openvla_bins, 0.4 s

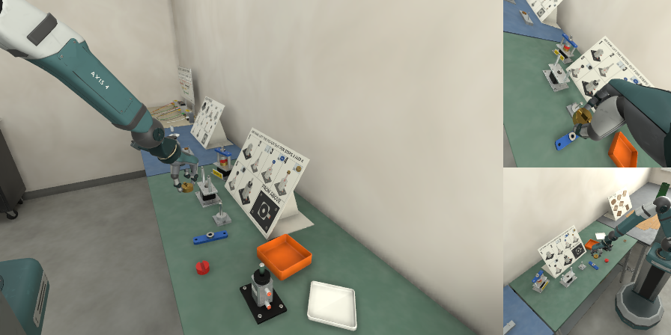R -203 54 822, -6 88 47, 62 -34 71, 20, tips 15 23 124, 15 70 125, 7 45 63. Base. Camera 587, -3 -91 -41

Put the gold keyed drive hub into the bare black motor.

130 128 127 128 128 128 11 128 128 128 128 128 128 128 128 128 130 128 135
